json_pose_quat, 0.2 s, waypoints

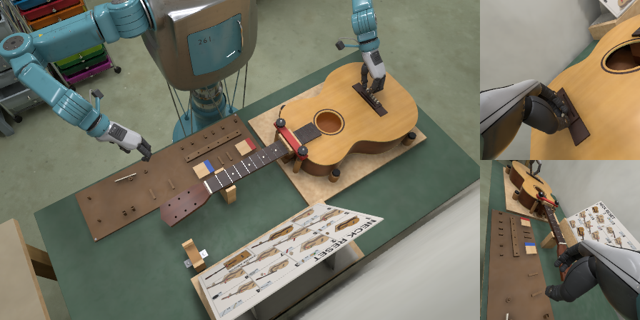R 366 -401 204, 0 0 -100, 77 64 0, 41, tips 15 19 125, 24 74 126, 6 74 125. L 505 385 136, 9 2 -100, -100 0 -9, 9, tips 15 -35 125, 24 -58 125, 6 -59 125. Base. Camera 919 -389 1089, -38 24 -89, 52 85 0
{"right": {"position": [0.366, -0.401, 0.204], "rotation": [0.002, 0.423, 0.906, -0.001], "gripper": 0.041, "thumb": [0.015, 0.019, 0.125], "index": [0.024, 0.074, 0.126], "middle": [0.006, 0.074, 0.125]}, "left": {"position": [0.505, 0.385, 0.136], "rotation": [0.039, -0.706, 0.706, -0.028], "gripper": 0.009, "thumb": [0.015, -0.035, 0.125], "index": [0.024, -0.058, 0.125], "middle": [0.006, -0.059, 0.125]}, "base": [0.000, 0.000, 0.000]}

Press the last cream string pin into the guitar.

{"left": {"position": [0.506, 0.385, 0.147], "rotation": [0.038, -0.706, 0.706, -0.026], "thumb": [0.015, -0.034, 0.125]}}
